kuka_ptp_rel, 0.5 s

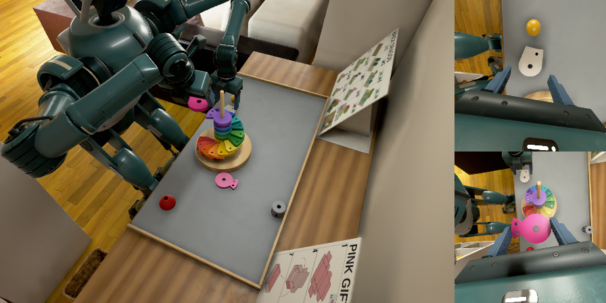R joints 117 49 -86 103 -49 87 -36, 390 -123 1069, -7 46 -89, 99 14 0, 78. L joints 112 44 -121 129 -86 69 164, 341 161 810, 0 0 -100, 100 -10 0, 76. Torso joints 271. Base. Camera 714 -606 1564, -27 57 -78, 90 43 -1

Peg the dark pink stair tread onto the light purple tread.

R: PTP_REL {A1 -3.97, A2 -20.16, A3 0.59, A4 -15.63, A5 2.77, A6 4.50, A7 -19.93}
R: GRIP(68.0)
L: PTP_REL {A1 0.10, A2 -0.04, A3 0.07, A4 0.15, A5 0.07, A6 0.11, A7 0.17}
